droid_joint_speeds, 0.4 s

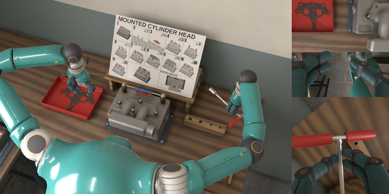R joints 63 64 -36 72 77 -98 -129, 544 -411 144, 1 5 -100, -82 57 2, 4, tips 0 -12 145, 12 10 146, -12 10 146. L joints 120 81 -85 123 -64 88 -32, 358 213 312, 0 0 -100, -14 -99 0, 36, tips 0 28 145, 12 -26 147, -12 -26 146. Torso joints 471. Base. Camera -427 -299 1531, 55 17 -82, 27 -96 -2

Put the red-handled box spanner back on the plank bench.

[0.03, -0.26, -0.18, -0.42, -0.22, 0.21, -0.42, 1.00, 0.000, 0.000, 0.000, 0.000, 0.000, 0.000, 0.000, 0.000, 0.000, 0.00, 0.00, 0.00, 0.00, 0.00, 0.00, 0.00, 0.71, 0.000, 0.000, 0.000, 0.000, 0.000, 0.000, 0.000, 0.000, 0.000, 0.000, 0.000, 0.000, 0.000]
